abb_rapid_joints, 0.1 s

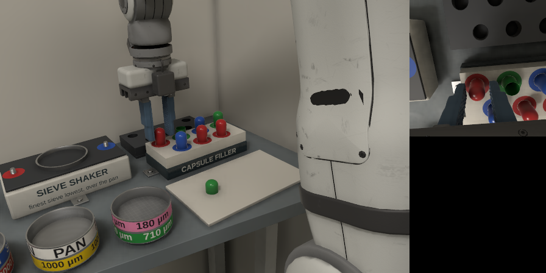R joints 3 9 114 1 57 -5, 492 -17 67, 0 1 -100, 3 -100 -1, 29. Torso joints 323. Camera -38 210 305, 78 -47 -41, -54 -84 -5
MoveAbsJ [2.6,9.5,113.8,0.7,57.0,-4.5], vmax, fine, tool0;
g_MoveTo 29.1;
Set_torso [322.9];

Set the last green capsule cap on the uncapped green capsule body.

MoveAbsJ [2.5,9.1,113.5,0.7,57.6,-4.5], vmax, fine, tool0;
g_MoveTo 36.1;
